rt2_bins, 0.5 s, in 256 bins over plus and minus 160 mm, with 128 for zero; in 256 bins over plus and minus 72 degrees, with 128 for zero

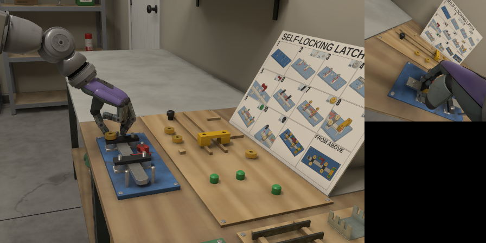R 248 567 47, 0 0 -100, 59 81 0, 25, tips 17 29 122, 24 69 123, 6 69 123, -8 30 74, -18 31 67. Base. Camera 920 87 376, -64 68 -35, 72 69 3

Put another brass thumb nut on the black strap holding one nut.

0 126 129 137 128 128 128 168 129 130 128 128 128 128 129 129 128 127 129 130 127 128 129 128 128 128
